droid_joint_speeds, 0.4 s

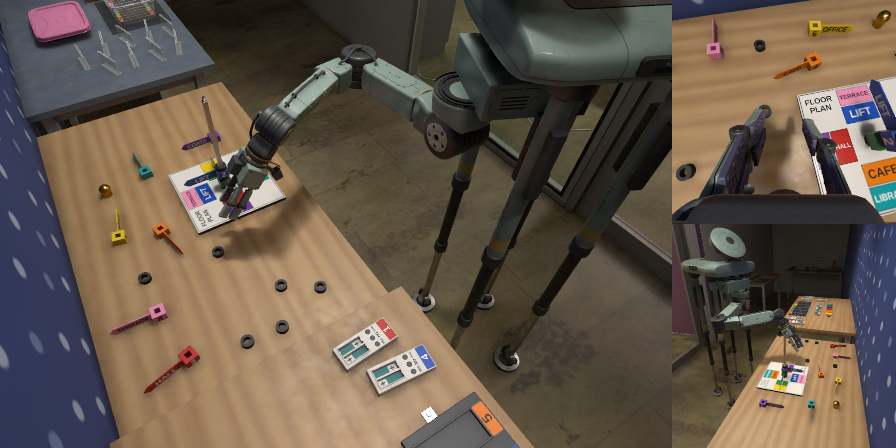R joints 66 87 -85 123 65 -71 47, 764 -2 123, 56 13 -82, 22 -97 0, 48. Torso joints 608. Base. Camera 589 793 944, -8 -65 -76, -99 11 0

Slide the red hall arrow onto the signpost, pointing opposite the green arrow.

[-0.55, -0.04, -0.07, -0.33, 0.00, 0.13, -0.19, 0.60, -0.002, 0.000, 0.000, 0.000]
